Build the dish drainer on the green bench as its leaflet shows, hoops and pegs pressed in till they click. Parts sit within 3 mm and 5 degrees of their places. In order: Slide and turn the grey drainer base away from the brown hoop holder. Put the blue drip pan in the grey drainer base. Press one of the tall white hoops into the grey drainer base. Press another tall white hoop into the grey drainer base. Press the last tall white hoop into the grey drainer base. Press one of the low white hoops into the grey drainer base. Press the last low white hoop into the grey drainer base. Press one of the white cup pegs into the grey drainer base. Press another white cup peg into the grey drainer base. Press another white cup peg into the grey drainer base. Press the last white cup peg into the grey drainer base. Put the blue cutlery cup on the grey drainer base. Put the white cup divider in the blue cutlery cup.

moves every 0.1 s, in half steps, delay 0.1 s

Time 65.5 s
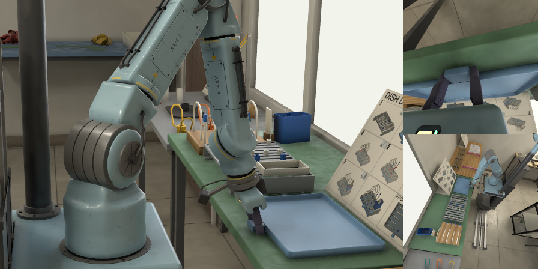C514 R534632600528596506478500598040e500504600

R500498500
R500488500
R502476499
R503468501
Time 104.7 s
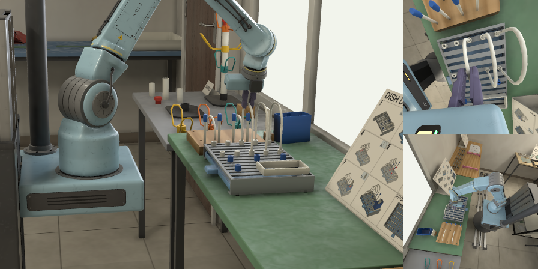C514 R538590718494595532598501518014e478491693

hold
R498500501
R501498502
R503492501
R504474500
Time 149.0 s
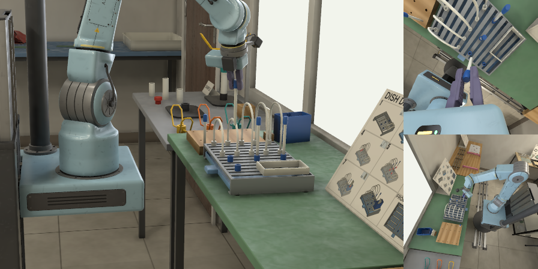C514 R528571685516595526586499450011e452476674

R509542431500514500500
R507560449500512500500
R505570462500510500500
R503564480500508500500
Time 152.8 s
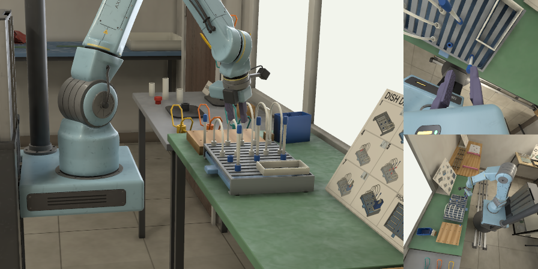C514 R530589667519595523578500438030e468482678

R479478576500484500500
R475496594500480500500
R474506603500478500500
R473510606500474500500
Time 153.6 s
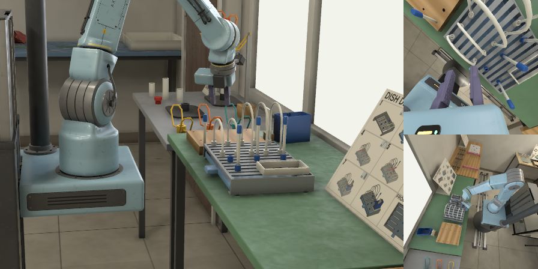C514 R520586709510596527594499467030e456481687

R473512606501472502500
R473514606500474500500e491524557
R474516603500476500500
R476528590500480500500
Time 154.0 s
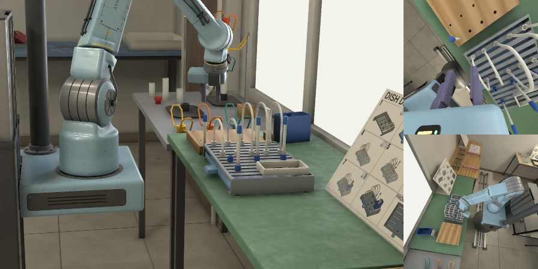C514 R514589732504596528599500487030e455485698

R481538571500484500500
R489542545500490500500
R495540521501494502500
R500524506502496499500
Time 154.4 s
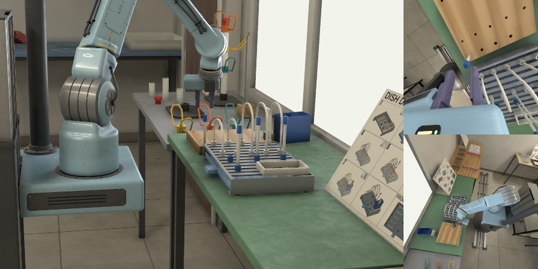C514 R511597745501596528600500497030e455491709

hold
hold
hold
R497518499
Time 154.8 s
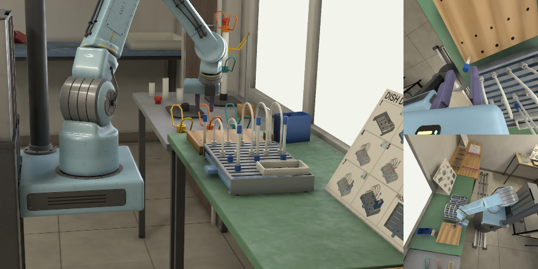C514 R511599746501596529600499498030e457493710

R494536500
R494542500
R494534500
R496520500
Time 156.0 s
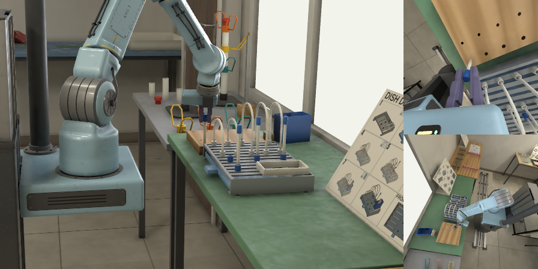C514 R510608746500596529600500498012e461496713

R500498500
R500488500
R500474500
R500460500
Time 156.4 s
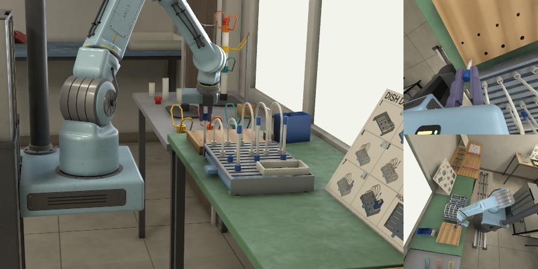C514 R510606746500596529600500498012e460496713

R500452500
R500460500
R500472500
R500486500
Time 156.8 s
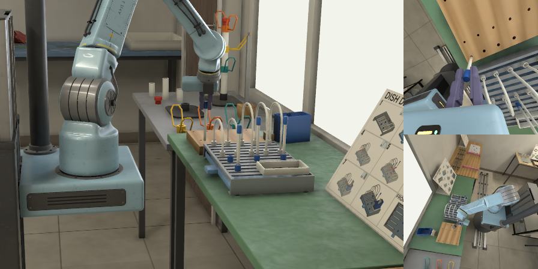C514 R510597746500596529600500498012e456491709

R500494500
hold
hold
R502480499499502498500
R501456497499504498500
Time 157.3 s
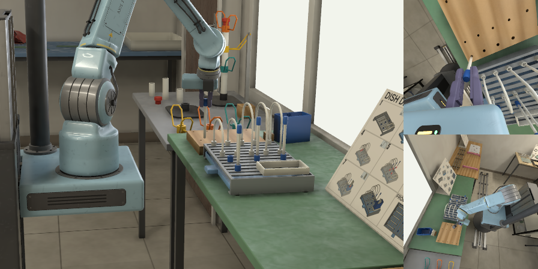C514 R510596746500596529600500498012e455491708

R501434491500506500500
R506424483500510500500
R511424466500512500500
R514432452500512500500
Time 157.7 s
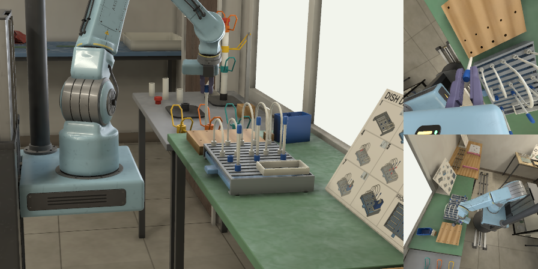C514 R510585744502596529600500494012e450486701

R519448436498514501500
R522460421498516501500
R527472411500516500500
R529484404500516500500
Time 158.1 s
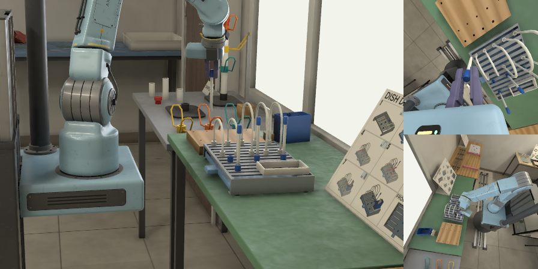C514 R513572733505596528599500484012e447480688

R529496404500518500500e503490461
R528502402500518500500e505492468
R527512405500518500500
R528524407499516498500
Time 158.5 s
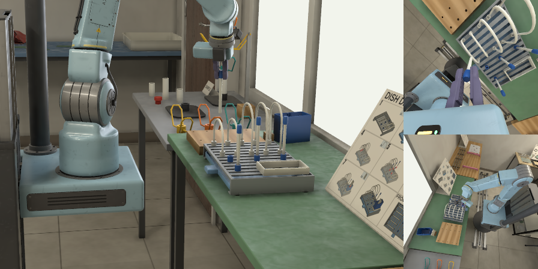C514 R520569709509596528595500470012e448477679

R522538421498514501500
R518548438498512501500
R513562455500510500500
R510568469500510500500
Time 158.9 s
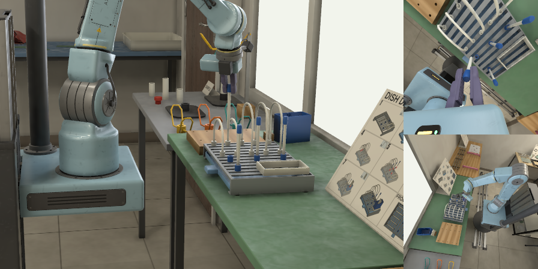C514 R524577692511596526592500460012e454478678

R506562483500508500500
R502546493
R499522496500502500500
R499506498
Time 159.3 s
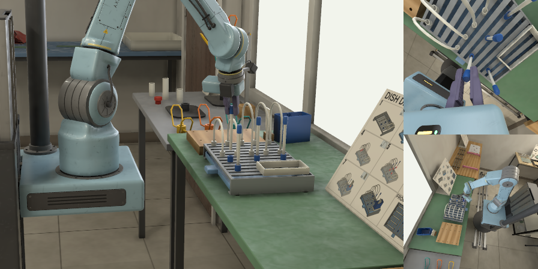C514 R526589687513596526589500455012e463482684

hold
R501500502
hold
hold
R500508500
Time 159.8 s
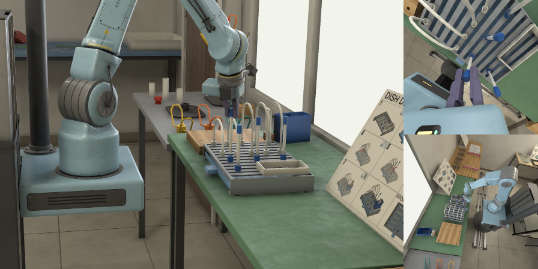C514 R526590687513596526589500455012e464482684

R500518500
R500524500
R500526500501500497500
R500526500
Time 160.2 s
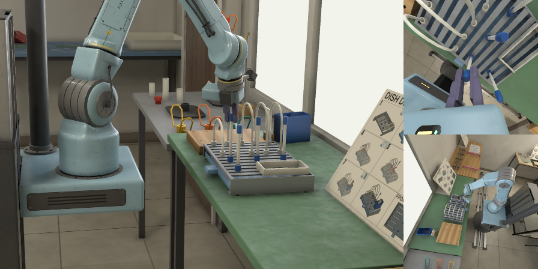C514 R526594687513596526589500455012e466483686

R500524500500500500500
R500516500
hold
hold
R498510501
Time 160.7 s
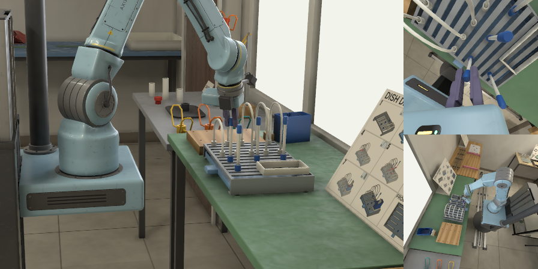C514 R526596687514595526589500455012e469484687

R499504503
R500502500
R500500500
hold
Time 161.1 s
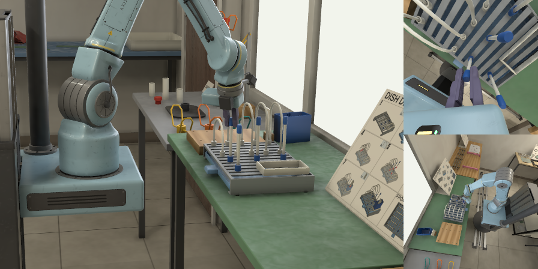C514 R526596687514596526589500455012e469485686

hold
R500502500
R500504500500500500518
R500506500
hold
R498502501
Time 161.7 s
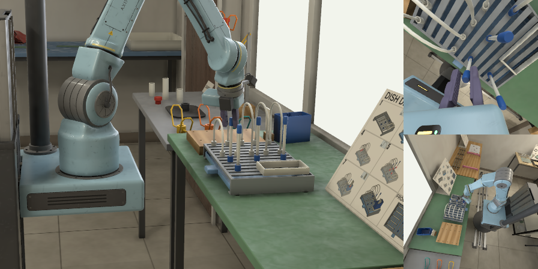C514 R526597687514595526589500455019e469485687

hold
R502498499
R504490499
R504472499
R503454501500500500540
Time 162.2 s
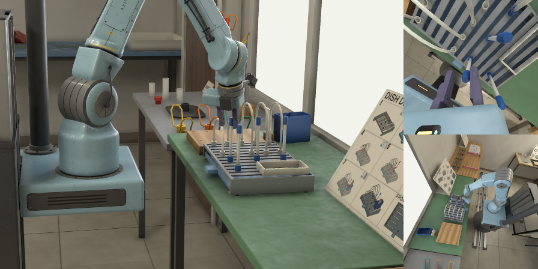C514 R526596687514596526589500455030e469485686

R506438511500502500540
R515434524500506500540
R525446544501510497535e471496513
R537462561501510497500
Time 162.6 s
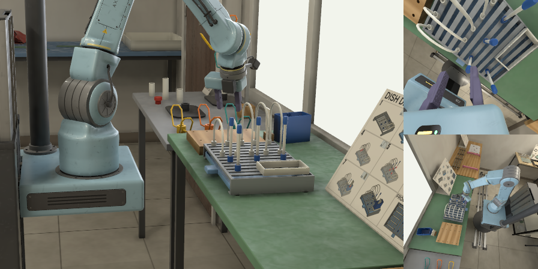C514 R528584689514595526588500453050e461481683

R548480578501512497500
R554494589503516497500
R556504594503516497500
R558510594503516497500
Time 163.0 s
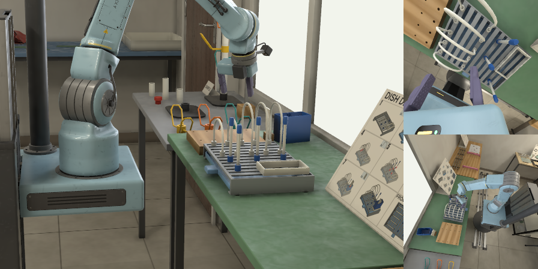C514 R538578705519595526583499444072e461485694

R556514594505518496500
R556518594505518496500
R557518592503520497500
R557516592503520497500
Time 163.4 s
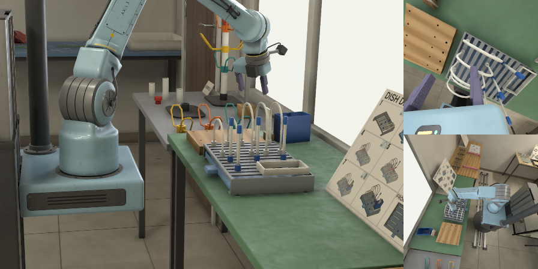C514 R551581725524594525575498434072e466495710

R557516592505518496500
R559518591505518496500
R559518591505520496500
R557516592504520494500
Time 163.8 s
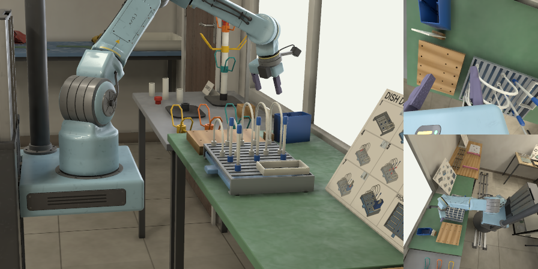C514 R563584745529593523564499423072e472510723

R558516589504518494500
R558520587503516497500
R554530583503516497500
R552538577503514497500
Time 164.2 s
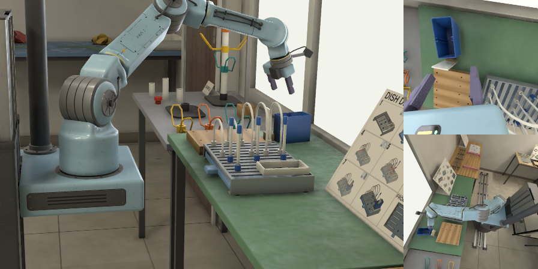C514 R576587765535591521553499415072e480529733

R543550565503512497500
R535564549503510497500
R522562532503508497500
R513550512
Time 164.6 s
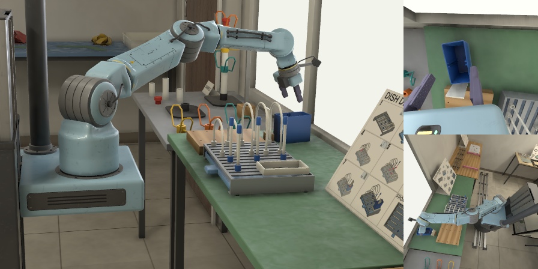C514 R585598780538590518544499410072e492549734

R507528502502502499500
hold
R502502499
hold
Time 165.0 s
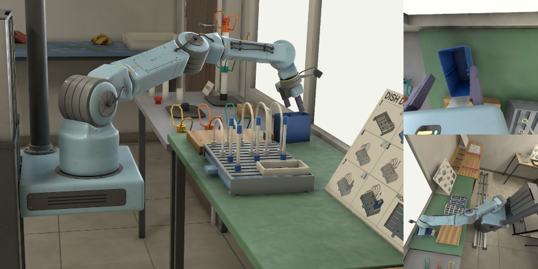C514 R587605781539590518542500409072e494555734

hold
R497510499500502500500
R494524500
R494534500500502500500
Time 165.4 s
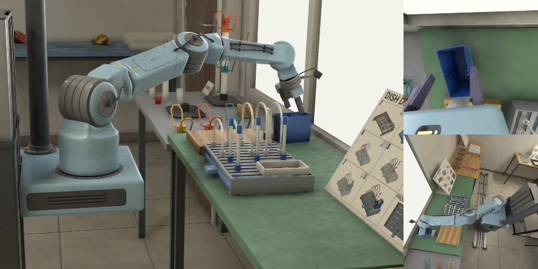C514 R586607781540590518541500409072e494555734

R496536501
R497532503
R497528503
R498518501
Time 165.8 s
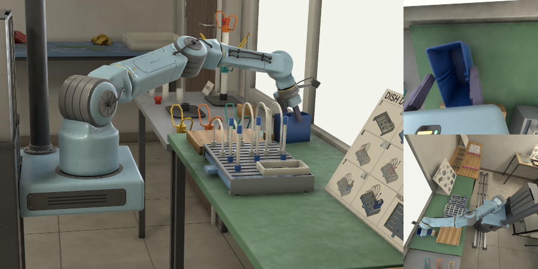C514 R585614782540590518541500409072e493558736

R500508500
hold
R500498500500500500460
R500500500500500500460
R500500500500500500460
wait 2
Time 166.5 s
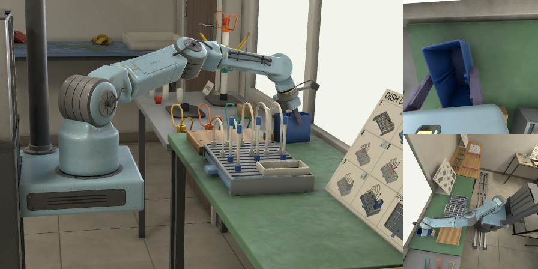C514 R585615782540590518541500409072e493559736

hold
R500500500500500500460
R500500500500500500490
R500498500500500500490
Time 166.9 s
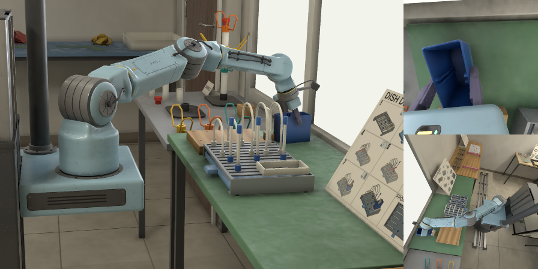C514 R585615782540590518541500409057e493559736

R500480500500500500490
R500458500
R500446500
R500450500
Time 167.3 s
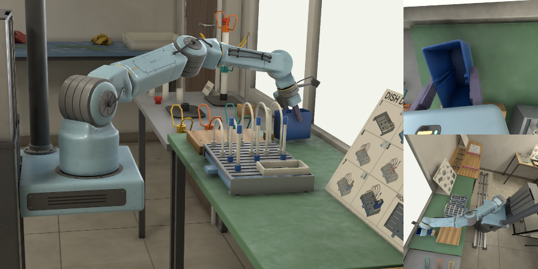C514 R585611782540590518541500409057e492557736

R500468500
hold
hold
hold
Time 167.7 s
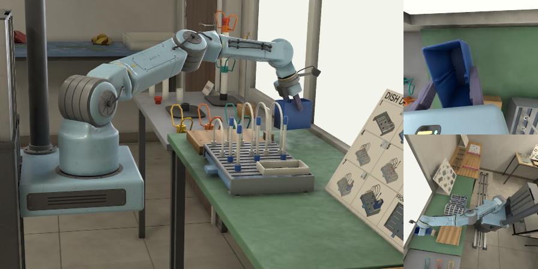C514 R585604782540590518541500409057e493553735

R500476500500502500500
R500452500
R499432492500502500500
R502426482500502500500e497466491
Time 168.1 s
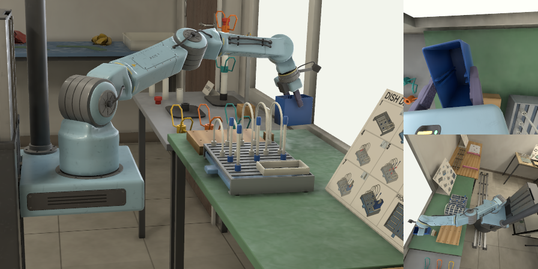C514 R585599782540590517540500408057e493551734

R503434463
R502450442500504500500
R503470420
R503488405500504500500
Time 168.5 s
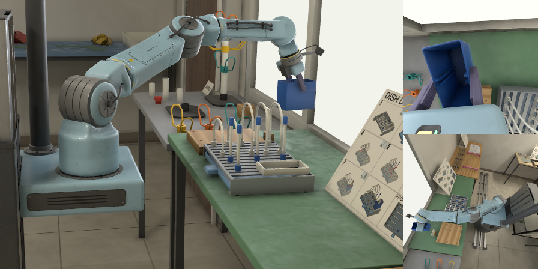C514 R585585774540590517538500408057e490541733

R504500394500506500500
R501502393498506501500
R503504392498506501500
R505504392500506500500e498462477
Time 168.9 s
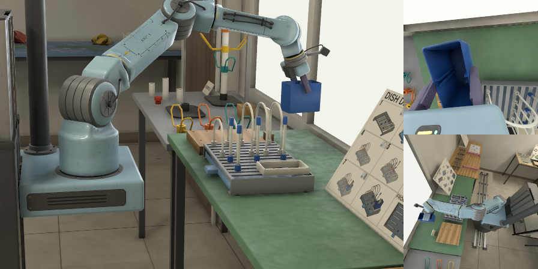C514 R586584752541590515535500406057e485529730

R503504392500506500500
R504504394500506500500
R506504394500506500500
R506504394500504500500
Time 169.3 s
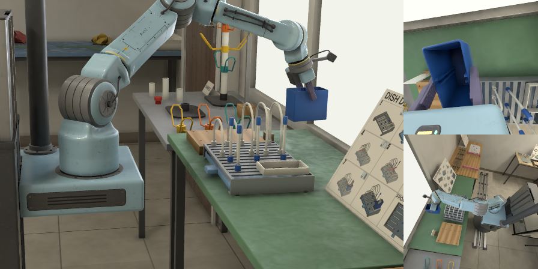C514 R586585731542590514531500405057e485521724

R504506394500506500500
R503504392500506500500
R504504394500506500500
R501504393498506501500
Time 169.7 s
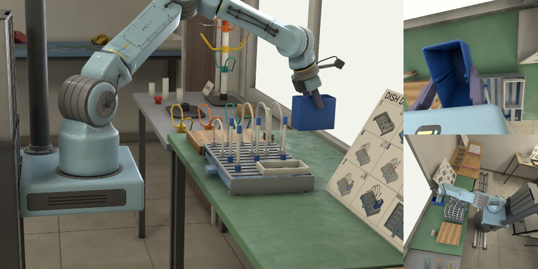C514 R587587705542590512527500404057e489514714

R493504394
R481504401500504500500
R460504408502506499500
R440504418501506502500
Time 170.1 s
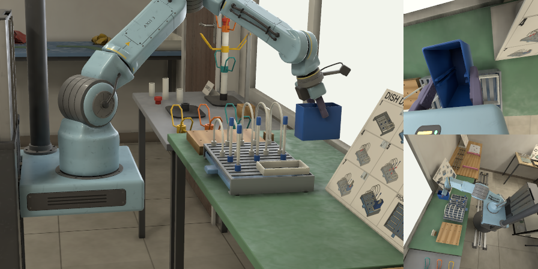C514 R585588684543590510524499403057e493508704

R425506430e472458470
R417510441500504500500
R424520455500504500500
R440532464
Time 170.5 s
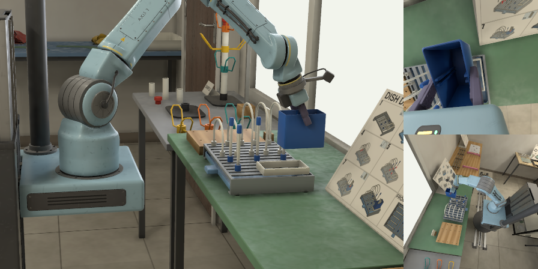C514 R569590666543590509520500402057e488499696

R464540477498502501500
R481538488500502500500
R492522496
hold
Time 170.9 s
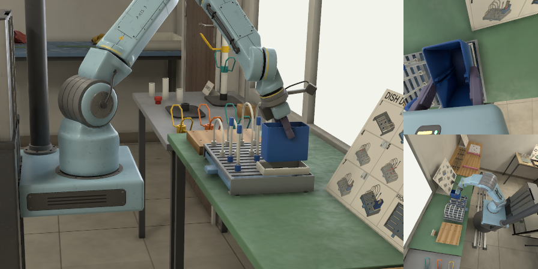C514 R560596661543590508519500402057e488497692

R500500500
hold
R500500500
hold
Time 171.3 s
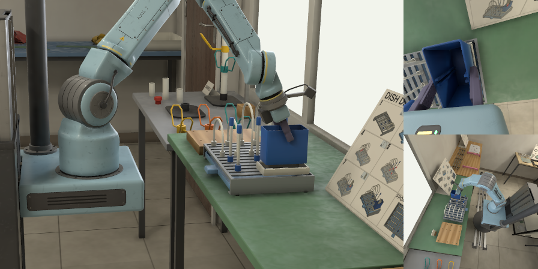C514 R559598661543590508519500402057e489497692

R500504500
R501512502501502502500
R499518503
R501520502500500500500
R500522500
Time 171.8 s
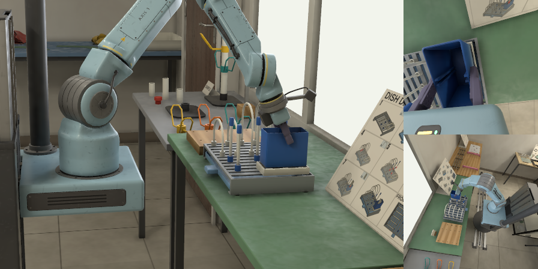C514 R559601661542590508518500402057e490499693

R500524500
R500518500
R500508500
hold
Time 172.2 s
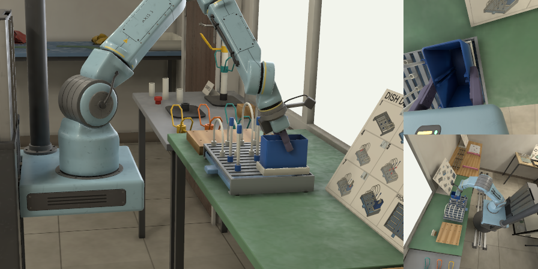C514 R560605661542590508518500402057e493501693

hold
R498506501500500500515
hold
hold
hold
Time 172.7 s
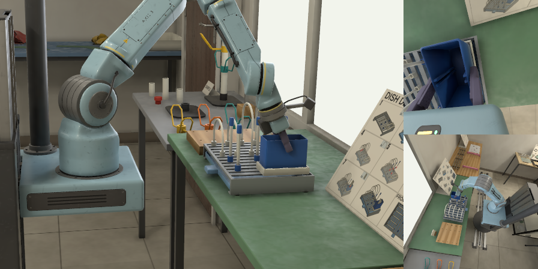C514 R559605661542590508518501402060e493501693

hold
hold
R502498499
R503496497
R502482495
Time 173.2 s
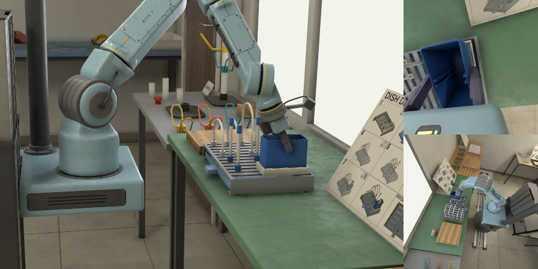C514 R559605661542590508518500402072e493501693

R501462497
R500442504500496500460
R499430515498490501460
R500430536498484501460
